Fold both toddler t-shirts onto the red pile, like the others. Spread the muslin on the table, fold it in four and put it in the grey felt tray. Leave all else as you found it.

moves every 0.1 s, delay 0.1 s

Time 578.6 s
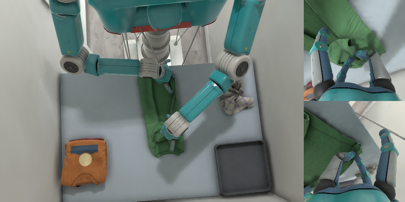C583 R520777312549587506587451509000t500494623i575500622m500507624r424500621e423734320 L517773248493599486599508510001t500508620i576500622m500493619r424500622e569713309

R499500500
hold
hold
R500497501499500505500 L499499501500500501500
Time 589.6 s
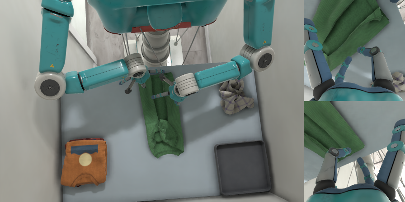C583 R488768309509600501470502595025t500481623i596500608m500519623r404500608e415701289 L522766292488599499478498598024t500519623i596500609m500481623r404500608e595722321

R500503501500493500500 L496506528502485501500
R500505502500496500500 L494507537501490500500
R500507502 L492510544e500513520
R499510502 L493513538
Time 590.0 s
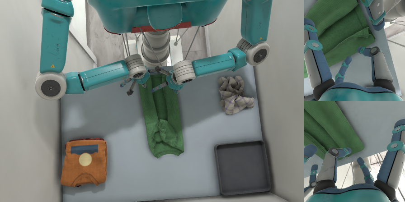C583 R488770309509600502464502593025t500481623i596500608m500519623r404500608e415700289 L520769304487599499464496593024t500519623i596500609m500481623r404500608e594727327

R500513501 L496515526
R500514501 L498516513
R500513501 L499514504
R500507501 L500509501
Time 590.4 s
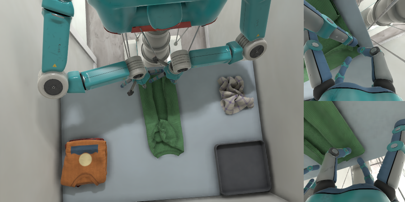C583 R488777309509600502464502593025t500481623i596500608m500519623r404500608e416704291 L519777314488599499464496593024t500519623i596500609m500481623r404500608e594731334

R500502501
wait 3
L500499500
R500500500 L500501500
R500501500
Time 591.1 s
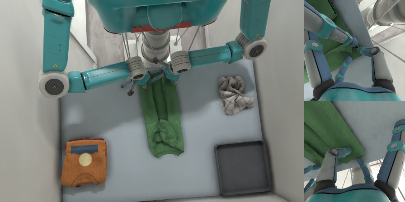C583 R488778309509600502464502593025t500481623i596500608m500519623r404500608e416704291 L519778314488599499464496593024t500519623i596500609m500481623r404500608e594732335

R500502501 L499501501
R500501501 L499502501
R500501501 L500502501
R500501500 L500501500
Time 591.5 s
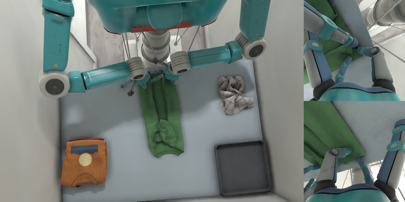C583 R488779309509600502464502593025t500481623i596500608m500519623r404500608e416705291 L518779314488599499464496593024t500519623i596500609m500481623r404500608e594732335

R500501500 L500501500
R500501500 L499501501
R500501501 L499501501
hold
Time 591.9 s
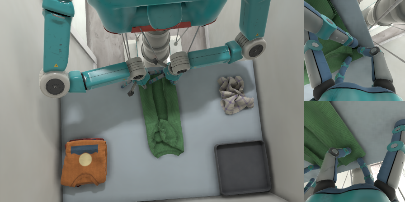C583 R488780309509600502464502593025t500481623i596500608m500519623r404500608e416705292 L518780314488599499464496593024t500519623i596500609m500481623r404500608e594732335

hold
Lm500499501
L500500501
R500499500t500504500m500496500 Lt500496500m500503501
R501500499t500505500m500495500 L500500500m500504500
R501501498t500505500 L501501499t500496500m500504500
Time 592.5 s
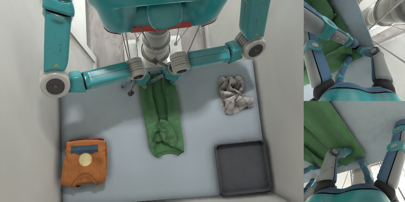C583 R488780309509600502464502593020t500483623i596500608m500517623r404500608e416705291 L518780313488599499464496593019t500516623i596500609m500484623r404500608e594732335

Rt500505500m500495500 L501501498t500495500m500505500
R500500499t500505500m500495500 L501501498
R500501498t500505500m500495500 L501501498t500495500m500504501
R500501498t500505500m500494500 L501501498t500495500m500503501
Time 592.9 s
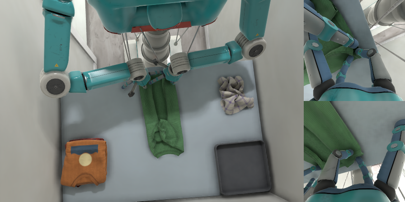C583 R489780308509600501464502593010t500489623i596500608m500512623r404500608e416705291 L519780312488599499464496593010t500512623i596500609m500489622r404500608e594732335

R500501498500499500500t500505500m500494500 L501502498t500495500m500504501
R500501498t500505500m500494500 L501502498t500494500m500504501
R500502498500500500500t500505500m500493499 L501502498t500493499m500504500
R500502498t500506500m500498499 L501502498t500491495m500510495r501500501
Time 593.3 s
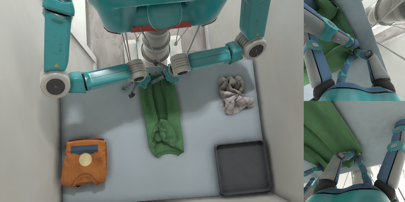C583 R489780307509600501463502593003t500493624i596500608m500509625r404500608e417705291 L519780312487599499464496593001t500508624i596500609m500493623r404500608e594732334

Rt500507496m500488494 Lt500478484i496500503m500527478r504500503
R499502499t500520485i497500503m500469477r503500502 Lt500468472i495500504m500539459r505500504
Rt500530473i495500504m500456457r505500504 L501501500t500466469i495500504m500540454r505500504
Rt500533469i495500504m500455449r505500504 Li495500504r505500504
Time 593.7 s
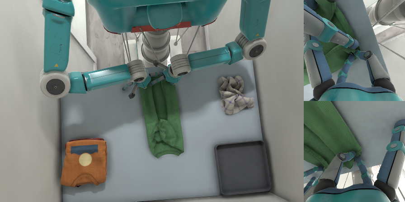C583 R489780307509600501463502593000t500495623i594500610m500508624r406500610e417705291 L519780311487599499464496593000t500506623i592500612m500494622r408500612e594732334

Ri495500504r505500504 Li495500504r505500504
Ri495500504r505500504 Li494500504r506500504
Ri495500504r506500504 Li494500504r506500504
Ri494500504r506500504 Li494500504r506500504
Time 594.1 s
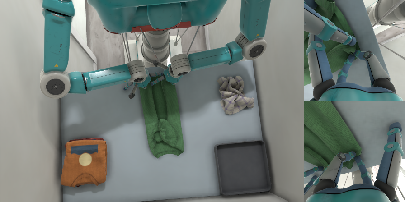C583 R489780307509600501463502593000t500495623i589500614m500508624r411500614e417705291 L519780311487599499464496593000t500506623i587500616m500494622r413500616e594731334

R499500500i494500504r506500504 Li494500503r506500503
R499497500i494500504r506500503 L501497499i494500503r506500503
R500493499i494500503r506500503 L501492498i494500503r506500503
R501486497r506500503 L501486496i495500503r505500503
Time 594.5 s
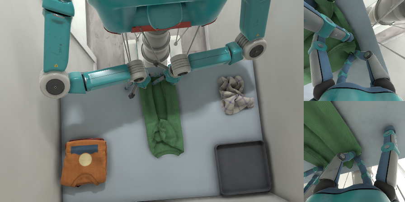C583 R489779307509600502464502593000t500495623i582500619m500508624r419500619e416704290 L519779311488599499464496593000t500506623i579500620m500494622r420500620e594731334

R501480495499500501500 L501480495i496500502r504500502
R501477493i496500502 L501477492
R502475490i496500502r503500502 L502475489r502500501
R502475487 L502475487
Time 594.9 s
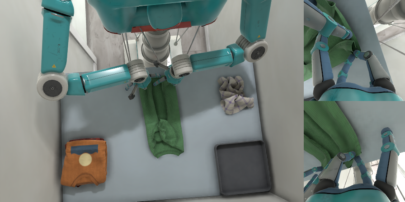C583 R489770303508600501464502593000t500495623i577500621m500508624r423500621e416698287 L520770307488599499464496593000t500506623i575500622m500494622r424500621e594729330

R502476486 L502476486
R503477485 L502477485
R503478484 L502478484
R503479482 L503480482e502484480
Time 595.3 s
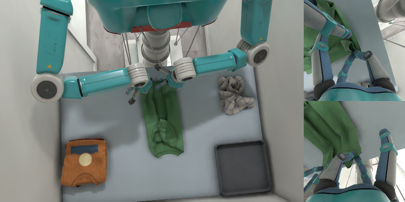C583 R491760297508600501463502593000t500495623i575500622m500508624r425500622e416691284 L521760301488599499464496593000t500506623i575500622m500494622r424500622e593725324

R503480480 L503481480e505478476
R504482479 L504482478e503480480
R504484479 L504483478
R503486478499500499500 L504486478
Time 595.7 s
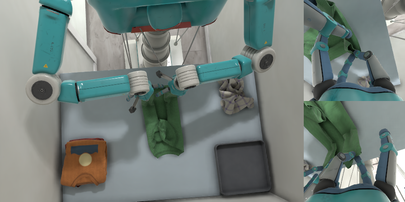C583 R492753289508600501463502593000t500495623i575500622m500508624r425500622e417686282 L522754292488599499464496593000t500506623i575500622m500494622r424500622e595718317

R503487478498500499500 L504488477498500499500
R504488477497501500500 L504489476497500499500
R504489476496500500500 L504490477497500500500
R504491477 L504491478497500500500
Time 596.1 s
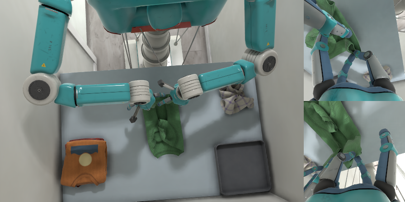C583 R494748278509600498464505593000t500495623i575500622m500508624r425500622e417682281 L524749282488599497464499593000t500506623i575500622m500494622r424500622e594714313

R503494480497500500500 L504493480497500500500
R502495485 L503495484497500500500
R502496490498500500500 L502497490
R501498496 L501498495
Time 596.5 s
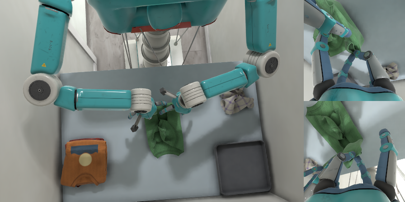C583 R495746270509599494464509593000t500495623i575500622m500508624r425500622e419679280 L525747273488599493464502593000t500506623i575500622m500494622r424500622e594710310

R500499499
hold
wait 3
R500499502
hold
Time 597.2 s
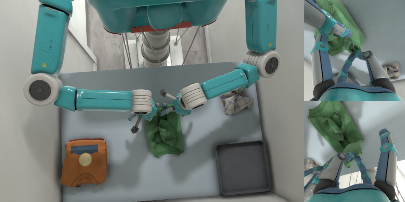C583 R495746269509599494464509593000t500495623i575500622m500508624r425500622e419679280 L525747273488599493464502593000t500506623i575500622m500494622r424500622e594710310

hold
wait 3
R500499497 L500498497499500500500
R501499493499500499500 L501499492
R503500488497500499500 L502500486498500499500
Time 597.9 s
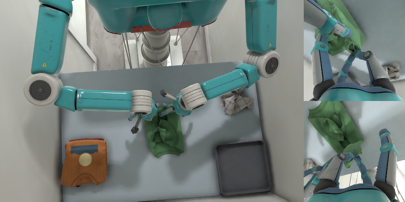C583 R495746268509599493464510593000t500495623i575500622m500508624r425500622e419679280 L525747271488599492464503593000t500506623i575500622m500494622r424500622e594709309

R503502483496500500500 L503502482496500499500
R503504480496500500500 L503504479495500500500
R503506478496500499500 L504505478495500500500
R503507479496500499500m500456450 L504506478495500500500
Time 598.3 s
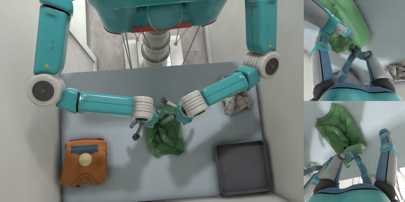C583 R497748259510599488464515592000t500495623i575500622m500508624r425500622e422680280 L527749262489598486464509593000t500506623i575500622m500494622r424500622e593708308

R503508481495500500500 L503507479495500499500
R503510482495500500500 L503509480495500499500
R503512483495500500500 L503511481496500500500
R503514483495500499500 L503514482496500500500
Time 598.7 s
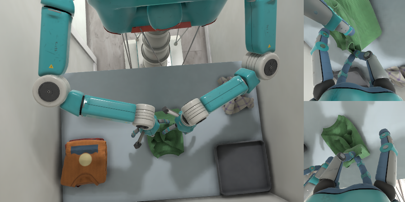C583 R498753251510598481464521591000t500495623i575500622m500508624r425500622e425683280 L528753252490597480464515592000t500506623i575500622m500494622r424500622e591707307

R503515484496500499500 L503516483495500500500
R502517485496500500500 L503518484495500500500
R502518486495500500500 L503518485496500499500
R502519486496500500500 L503518485496500499500
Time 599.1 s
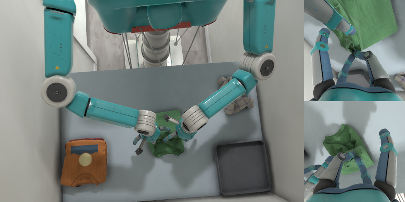C583 R499760244511597476464526590000t500495623i575500622m500508624r425500622e428686280 L530760246490596474464521591000t500506623i575500622m500494622r424500622e590709307

R502518486496500500500 L503518485496500500500
R503517488497500499500 L503517487497500500500
R502515489497500499500 L502515489497500500500
R501511492 L501511492
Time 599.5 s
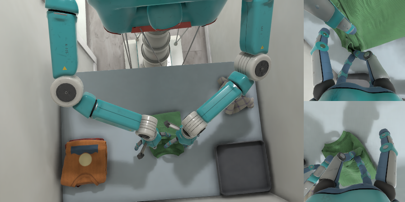C583 R501768238511595472464531588000t500495623i575500622m500508624r425500622e432691282 L531768239490595470464525590000t500506623i575500622m500494622r424500622e586710308

R500507495 L501507496
R500503498499500500500 L501502498
hold
hold
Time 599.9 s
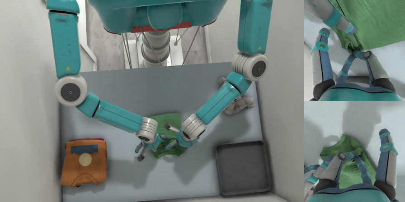C583 R501772236512595470464532588000t500495623i575500622m500508624r425500622e435693282 L531771237490594469464526589000t500506623i575500622m500494622r424500622e584710308

hold
hold
R500499503 L500499502499501500500
R499499506 L499499503
R499498507500500501500 L500499504
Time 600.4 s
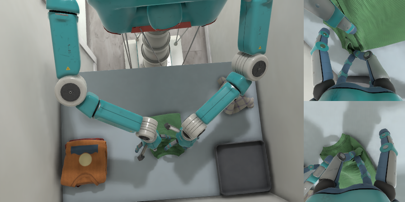C583 R501772237512595470464532588000t500495623i575500622m500508624r425500622e434693282 L531772237490594468464527590000t500506623i575500622m500494622r424500622e584711308

R499498506 L500499503e503498499
R500498504 L500499502
hold
hold
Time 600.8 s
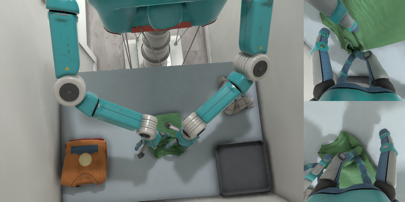C583 R501772238511595470464532588000t500495623i575500622m500508624r425500622e434693282 L531772238490594468464527590000t500506623i575500622m500494622r424500622e585710308

hold
Rt500529473i502500499m500459456r498500499 Lt500471474i502500499m500537461r498500499
Rt500513488i510500495m500476480r490500495 Lt500487488i510500495m500520483r490500495
Rt500490498i517500490m500504496r485500491 Lt500509498i515500491m500493498r488500494
Rt500482500i515500490m500516500r485500490 Lt500517500i517500489m500482501r485500491
Rt500481501i512500491m500520501r487500490 Lt500518501i513500491m500478502r490500493
Ri507500494 Lt500513502m500483503
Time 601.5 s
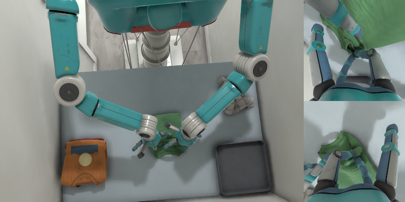C583 R501772238511595470464532588016t500483622i591500613m500513621r411500614e434693282 L531772238490594468464527590017t500517622i590500613m500487621r411500615e585710308

Rt500496501i506500494m500508501 Lt500504501i504500496m500493502r496500497
Ri503500497m500502500 Lm500499501r497500497
Rt500501500i502500498m500498500 Lr497500497
Rt500506498i501500499m500490497r501500501 Lr497500497
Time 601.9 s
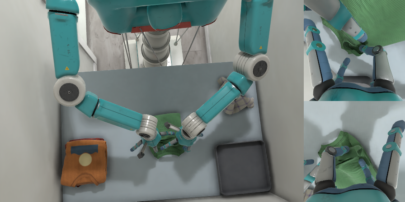C583 R501772238511595470464532588036t500475624i593500611m500525623r405500609e434693282 L531772238490594468464527590036t500524623i594500611m500476623r407500611e585710308

R500500501498500500500t500511495i499500501m500484494r503500503 L500499501499500500500i502500498
R500502500496500499500t500509496i496500503m500487495r505500504 L500501501497500500500i502500498
R500502497495500499500t500504499i495500504m500495499r505500504 L501502497495500499500i502500498
R501500491495500500500t500499502m500502502r505500504 L501501491495500499500i502500498
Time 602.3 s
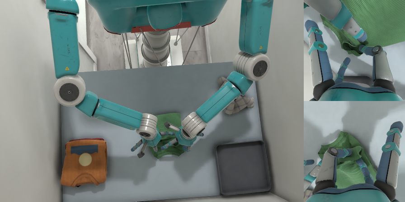C583 R501772238512594467464535586013t500485619i590500614m500511618r408500611e433694283 L531772238490593465464529589035t500524623i592500612m500476623r404500609e585711308

R502499487495500500500t500497502m500504503r505500504 L501499486495500500500i504500496
R502499485495500500500i501500500r505500503 L502498485495500500500
R502498485495500500500t500499501i502500498m500503502 L503498485495500500500
R502497486495500499500i503500497r499500500 L502498486496500500500
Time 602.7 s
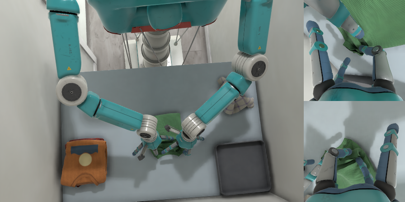C583 R501773232511591460464541584019t500482621i588500615m500515621r413500616e436695283 L532772231491591459465536586035t500524623i592500612m500476623r404500609e583710307

R501497487495500499500t500494502i507500494m500509502r492500494 L502498487496500499500
R501498487496500500500r492500494 L501497487495500499500
R502497487495500500500t500495501r494500495 L502496487495500500500
R502496487495500500500r495500496 L503496487495500500500
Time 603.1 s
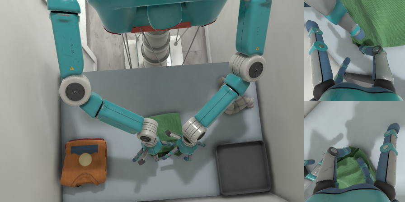C583 R502772226512588455465546581029t500478623i590500614m500521623r409500613e438695283 L532772226492588454465541584035t500524623i592500612m500476623r404500609e581709306

R501494488495500500500i505500496 L502494489495500500500
R501490492496500499500 L500490492495500500500
R501487496497500499500i503500497 L500487496
R500485499498500500500i503500498 L500485499498500499500
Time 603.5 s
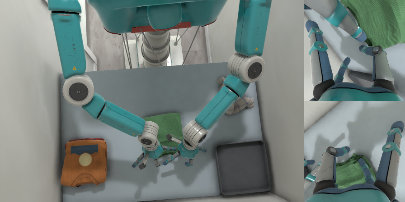C583 R503770221513585449465552578034t500476623i594500611m500524623r404500609e440694283 L533770221492585447465547581035t500524623i592500612m500476623r404500609e580708306

R500484501498500500500 L500484500
R500484501 L500484501499500500500
R500487501499500500500 L500487501
Ri501500499 L500493501499500500500
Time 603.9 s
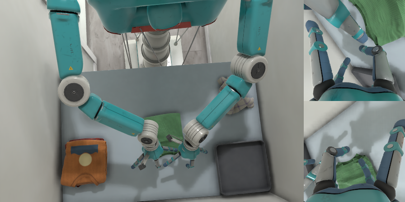C583 R503764220513584447465554576034t500476623i596500609m500524623r404500609e437691282 L533764220492584446465549580035t500524623i592500612m500476623r404500609e582707305

hold
hold
hold
R500497503502501500500 L502498501
